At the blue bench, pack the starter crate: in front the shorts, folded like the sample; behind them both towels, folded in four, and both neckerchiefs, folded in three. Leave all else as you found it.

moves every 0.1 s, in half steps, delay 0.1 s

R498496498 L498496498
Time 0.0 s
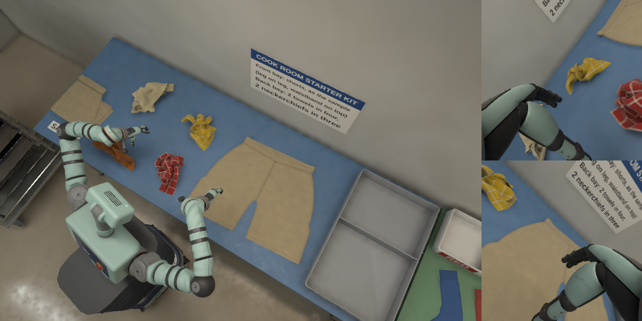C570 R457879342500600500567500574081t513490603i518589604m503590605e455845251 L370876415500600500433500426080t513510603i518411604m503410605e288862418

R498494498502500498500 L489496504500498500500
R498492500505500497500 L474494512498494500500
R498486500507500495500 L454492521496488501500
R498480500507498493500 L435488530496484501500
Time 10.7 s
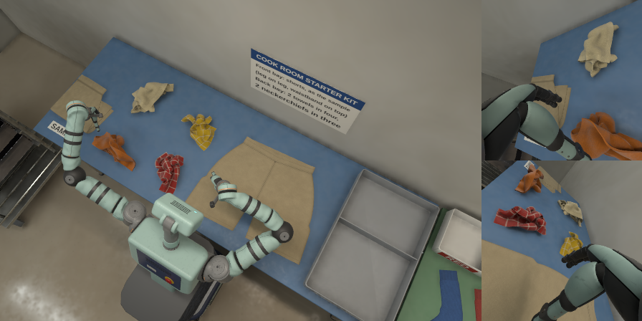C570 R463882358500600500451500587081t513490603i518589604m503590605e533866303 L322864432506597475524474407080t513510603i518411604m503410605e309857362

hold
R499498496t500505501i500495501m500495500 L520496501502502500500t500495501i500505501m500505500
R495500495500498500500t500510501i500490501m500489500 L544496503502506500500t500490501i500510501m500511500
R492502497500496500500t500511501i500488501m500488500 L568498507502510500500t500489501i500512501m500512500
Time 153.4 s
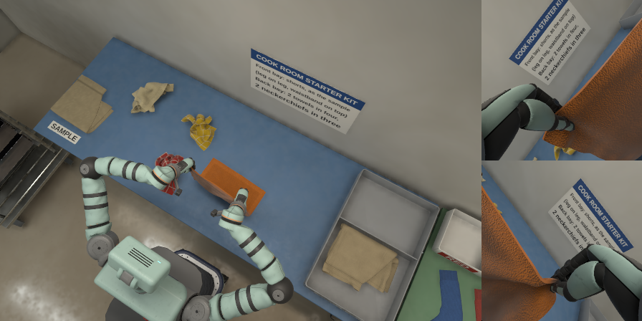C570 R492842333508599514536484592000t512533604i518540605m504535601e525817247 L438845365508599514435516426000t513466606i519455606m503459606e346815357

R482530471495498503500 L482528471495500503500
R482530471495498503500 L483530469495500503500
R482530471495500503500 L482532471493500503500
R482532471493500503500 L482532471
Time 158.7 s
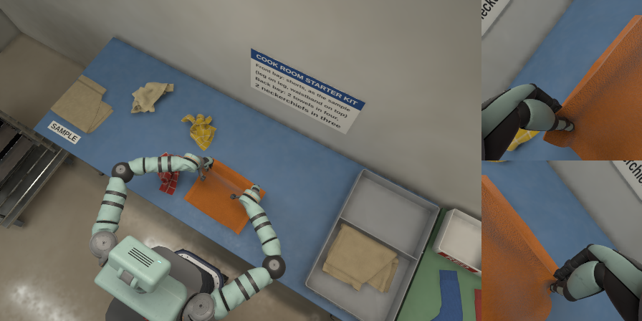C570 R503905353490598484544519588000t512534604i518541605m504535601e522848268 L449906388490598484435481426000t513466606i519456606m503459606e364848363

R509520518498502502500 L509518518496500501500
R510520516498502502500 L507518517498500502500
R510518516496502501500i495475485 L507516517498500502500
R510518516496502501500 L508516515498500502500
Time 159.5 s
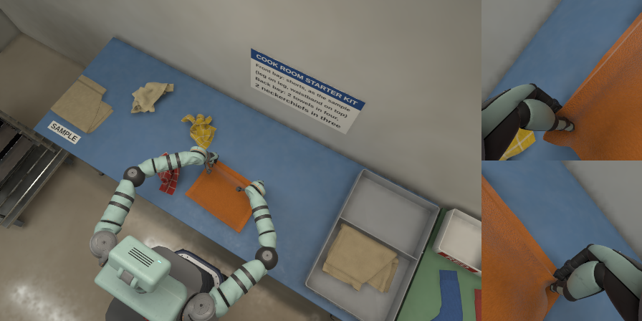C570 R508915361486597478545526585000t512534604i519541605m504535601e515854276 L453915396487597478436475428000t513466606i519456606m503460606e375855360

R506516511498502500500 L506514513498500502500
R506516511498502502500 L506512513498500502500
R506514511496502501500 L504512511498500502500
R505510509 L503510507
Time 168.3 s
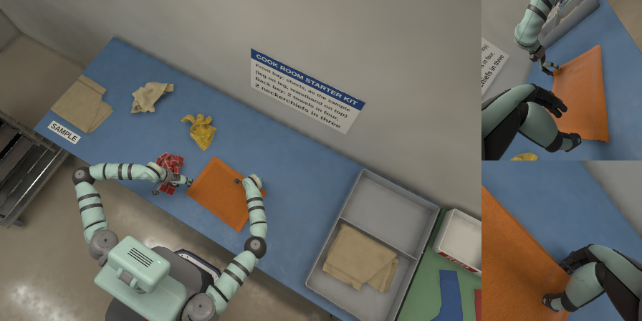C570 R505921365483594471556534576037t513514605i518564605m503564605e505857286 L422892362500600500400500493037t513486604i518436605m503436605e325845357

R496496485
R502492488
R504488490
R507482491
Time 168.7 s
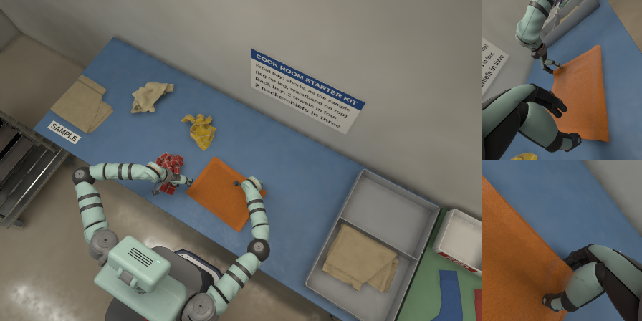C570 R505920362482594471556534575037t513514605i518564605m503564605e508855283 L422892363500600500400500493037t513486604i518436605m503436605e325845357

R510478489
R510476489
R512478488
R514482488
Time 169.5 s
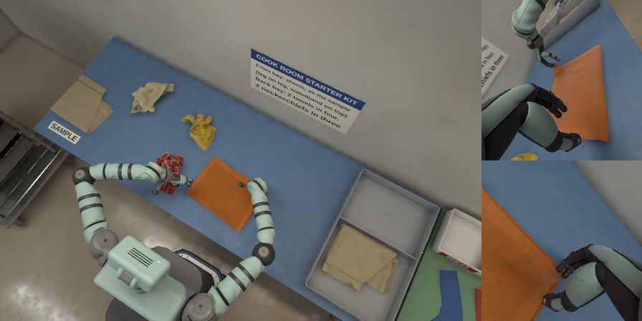C570 R512913358482594471556534576037t513514605i518564605m503564605e513852279 L422892363500600500400500493037t513486604i518436605m503436605e325845357

R520482499
R514472504
R509464505
R505464507
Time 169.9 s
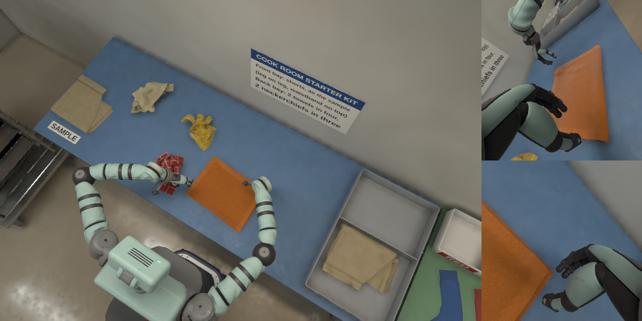C570 R516909359482594471556534575037t513514605i518564605m503564605e513851279 L422892363500600500400500493037t513486604i518436605m503436605e325845357

R501470504
R500482502
R500490498
hold
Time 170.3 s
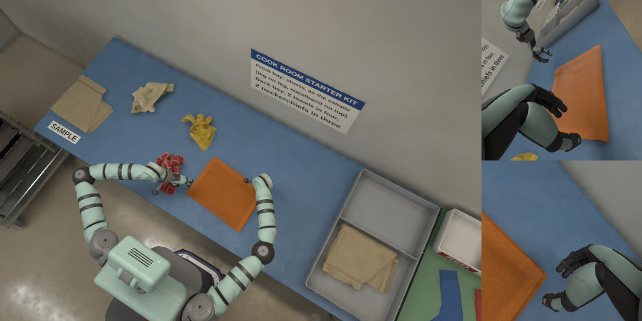C570 R517904360482594471556534575037t513514605i518564605m503564605e512848281 L422892363500600500400500493037t513486604i518436605m503436605e325845357

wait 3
R500498498
hold
R501496496
hold
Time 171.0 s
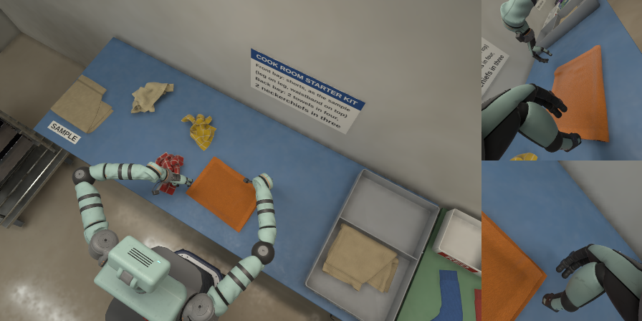C570 R517904361482594471556534575037t513514605i518564605m503564605e512848281 L422892363500600500400500493037t513486604i518436605m503436605e325845357

hold
hold
B504501500
B515504498
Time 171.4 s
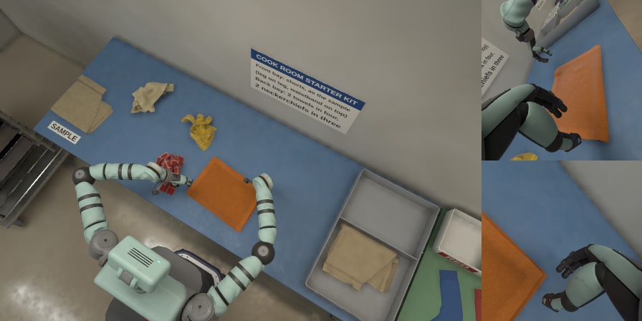C570 R517904360482594471556534575037t513514605i518564605m503564605e512848280 L422892363500600500400500493037t513486604i518436605m503436605e325845357

B529509497
B538511496
B539511496
R499500504 B532510497
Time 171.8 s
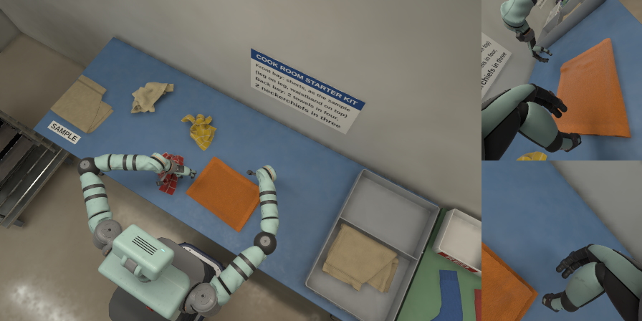C570 R522904373482594471557534575037t513514605i518564605m503564605e515848291 L426892376500600500400500494037t513486604i518436605m503436605e329846369

B519506498
hold
hold
hold
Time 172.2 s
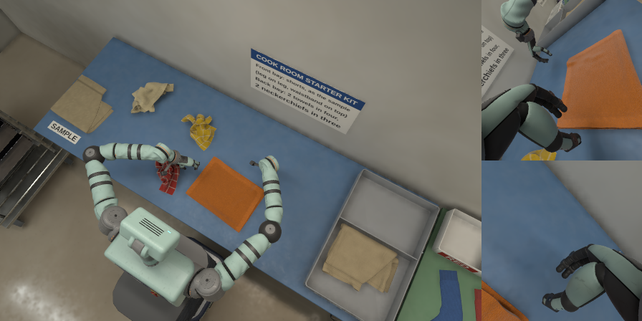C570 R524904378482594471557534575037t513514605i518564605m503564605e519848298 L428891382500600500400500494037t513486604i518436605m503436605e331845378

hold
hold
hold
hold
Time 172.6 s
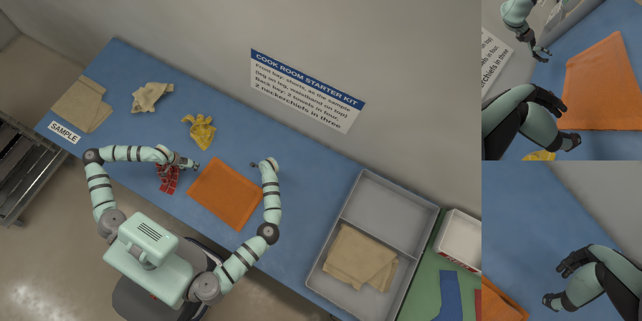C570 R524905379482594471557535574037t513514605i518564605m503564605e517848299 L429892383500600500400500494037t513486604i518436605m503436605e332845378

hold
hold
hold
R488498502502494500500t500497500i500503500m500503500 L500500498500502500500t500503500i500497500m500496500
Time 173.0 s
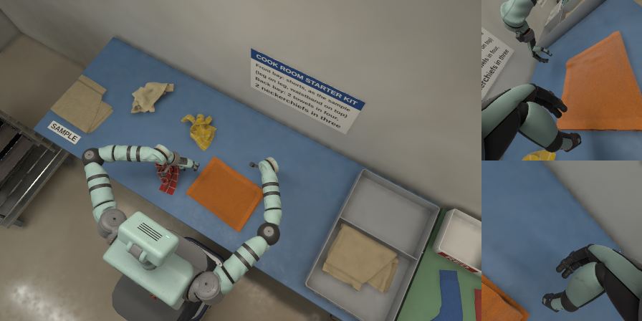C570 R524904379482594471557534575037t513514605i518564605m503564605e518848299 L428892382500600500400500494037t513486604i518436605m503436605e332845378

R473494506504486501500 L499500496500504500500
R457490505508478501500t500497500 L495500491500506500500m500497500
R444488507512472504500 L494500489500508500500
R442490509512468504500 L494502487500510500500
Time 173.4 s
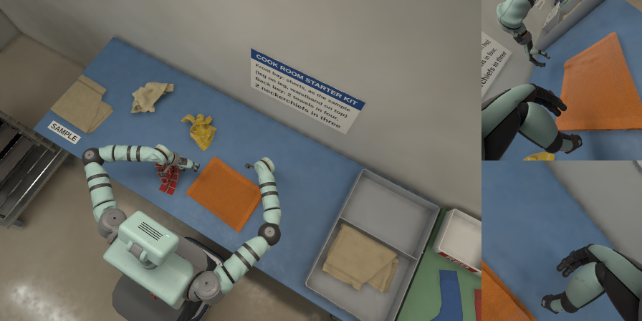C570 R517903380485595473547531583043t513512605i518567605m503567605e518848298 L428893381500600500400500498043t513488604i518433605m503432605e331845378

R442492511510468504500 L496504487500510500500
R444494511510468504500 L498506490500510500500
R444496511512468504500 L498508490500510500500
R446496512512470504500 L496508487500510500500
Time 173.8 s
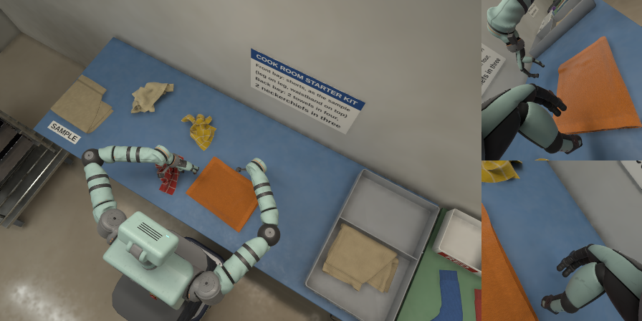C570 R504902384489597477524525594043t513512605i518567605m503567605e518850298 L427894379500600500400500506043t513488604i518433605m503432605e331846378

R445494514512470504500 L496508485500510500500
R443494513512468502500 L498510488500510500500
R445496514510468502500 L498510488500510500500
R447496516510468504500 L498510488502508500500
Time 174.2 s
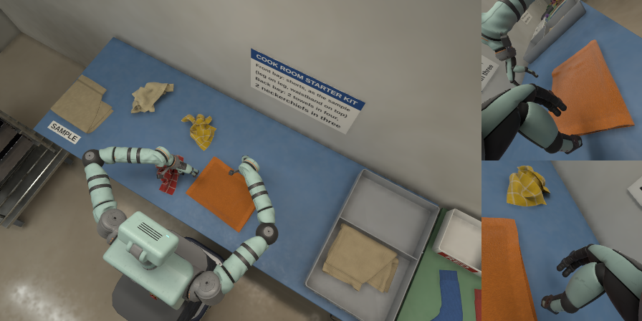C570 R490902388492598484497516599043t513512605i518567605m503567605e515854301 L426897377500600500401501514043t513488604i518433605m503432605e331849378

R449498516512470504500 L498512488502508500500
R447498516510470502500 L498512486500512500500
R447500516508468501500 L498512486500514500500
R449504516508468499500 L498516486500514500500
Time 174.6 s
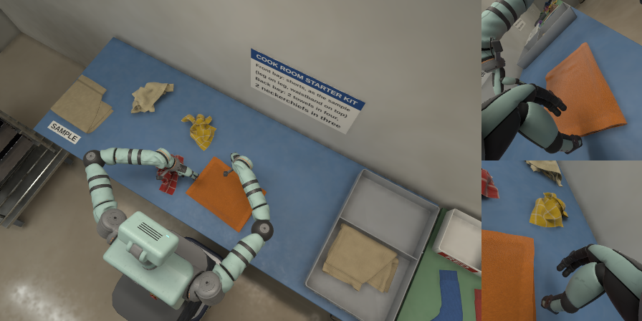C570 R480902392494599488476510597043t513512605i518567605m503567605e512856304 L426900374500600500402500522043t513488604i518433605m503432605e331850378

R449510516508468499500 L500518486500516500500
R449514518508468499500 L500520486500516500500
R451518519506468499500 L501522484500514502500
R451520519506468499500 L503524482500516500500
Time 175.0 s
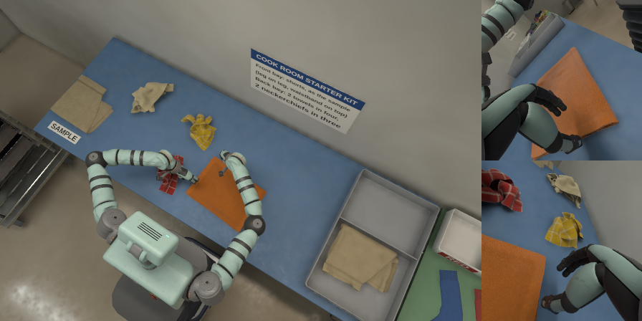C570 R468905396497600493453505588043t513512605i518567605m503567605e504860309 L426905372500600500406500533043t513488604i518433605m503432605e332854378

R451522519508468499500 L502524484500516500500
R450524521508468499500 L502526484500514500500
R452526521509468497500 L505526483500514500500
R461522514507474497500 L504520485500512500500
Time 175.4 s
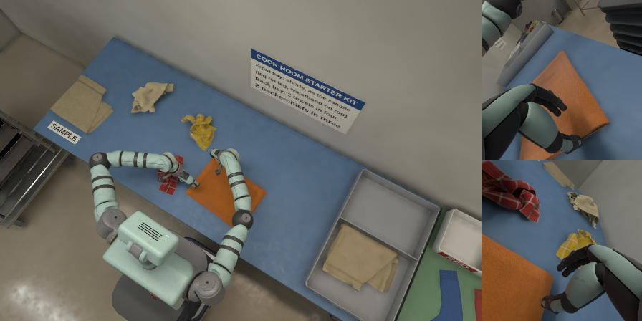C570 R457911402499600497433501574043t513512605i518567605m503567605e492864315 L426911369500600500410500544043t513488604i518433605m503432605e334858378

R472514508504482499500 L502514488502508500500
R488504502 L501506492502504500500
R496498497502498500500 L501500496500502500500
hold
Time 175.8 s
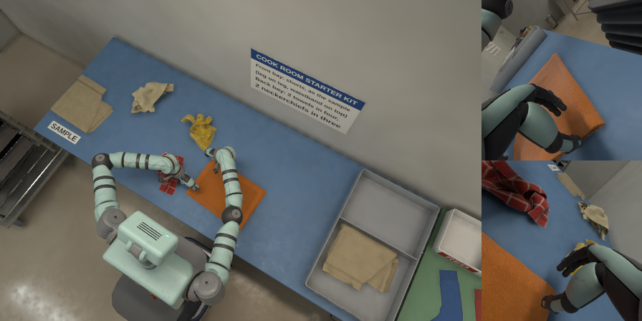C570 R452915404500600499425500566043t513512605i518567605m503567605e481864319 L427915367500600500412500548043t513488604i518433605m503432605e335861378

hold
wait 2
L502496498
R503494494
L503496496
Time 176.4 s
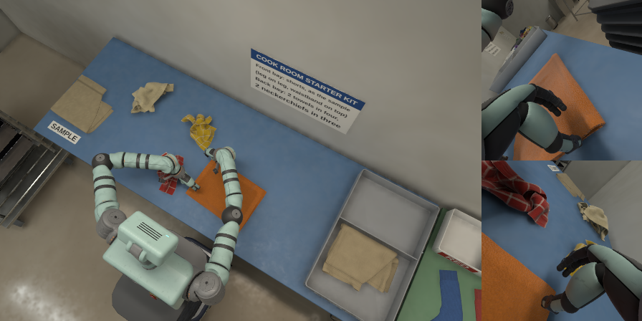C570 R452915404500600500425500566043t513512605i518567605m503567605e481864319 L427914367500600500413500549043t513488604i518433605m503432605e336861378

R501496494
hold
hold
R499500494500500498500 L500502498500500498500
R499506494501502494500 L500508498498502498500
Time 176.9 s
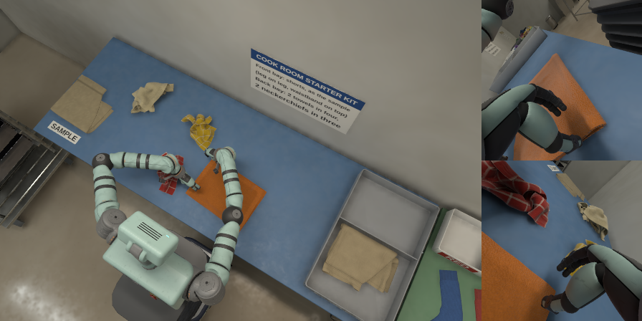C570 R453915404500600500425500566043t513512605i518567605m503567605e481864319 L427915367500600500413500549043t513488604i518433605m503432605e336861378

R499512494501504492500 L501512496497502495500
R499516494499504492500 L499516496497502493500
R499518492500504490500 L499518496497502493500
R497516491500504490500 L501518496497502493500
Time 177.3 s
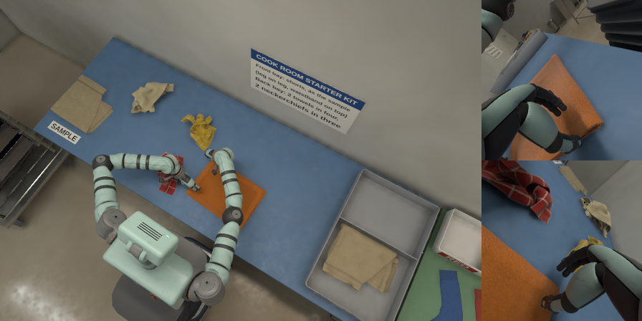C570 R452918404506600499427505568043t513512605i518567605m503567605e481866318 L427918367504600498413505550043t513488604i518433605m503432605e334865377

R497516493500504490500 L501518496497502493500
R499516494500504490500 L499518496497502493500
R499512494499502492500 L501514496497502493500
R499508494501502494500 L500510498
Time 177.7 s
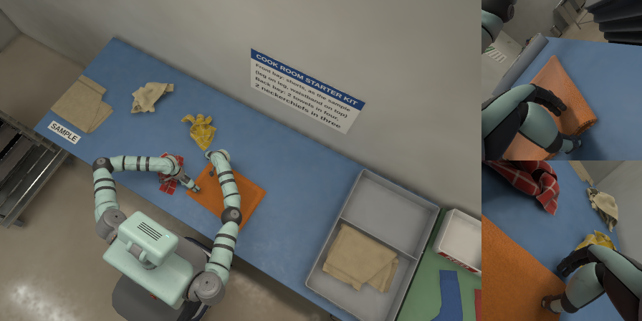C570 R452922403513599499429510570043t513512605i518567605m503567605e480867318 L427922367509599495414510551043t513488604i518433605m503432605e333868376

hold
L501500496500500500500
Lt500501500
L500500498
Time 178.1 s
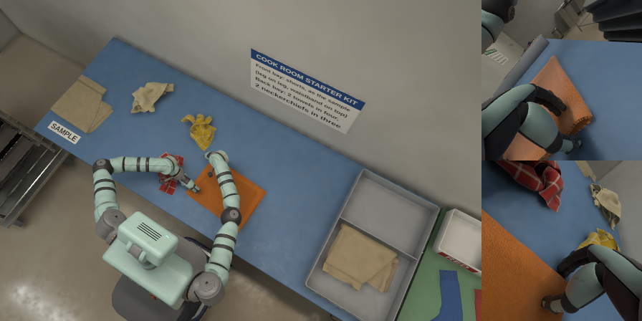C570 R452923403516599499430512570044t512511605i518567605m503567605e480867318 L427924367510599494415512551043t512489604i518433605m503432605e333870375

Rt500503500i500497500m500497500 Lt500497500i500502500m500502500
Rt500506500i500495500m500495500 Lt500495500i500505500m500505500
R503500494 L503500496
Rt500505500i500495500m500495500 Lt500495500i500505500m500505500
R505498495t500505500i500496500m500495500 L503500496t500496500i500504500m500504500
